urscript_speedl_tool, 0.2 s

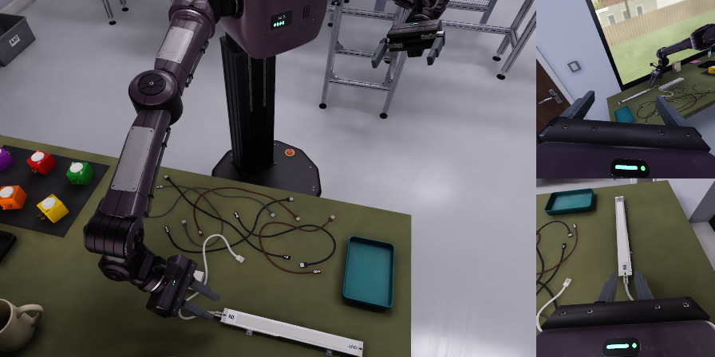R -118 769 262, 70 69 -18, -25 -1 -97, 30. L 298 485 710, -47 7 -88, -79 40 46, 110. Camera 822, 0 79 61, 100 0 0

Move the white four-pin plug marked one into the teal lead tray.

speedl(in_tool([-0.007, -0.013, 0.011, 0.06, -0.08, -0.01]), a=5) # right
rq_move(185) # right
speedl(in_tool([0.002, 0.003, 0.000, 0.00, 0.00, 0.00]), a=5) # left
rq_move(0) # left
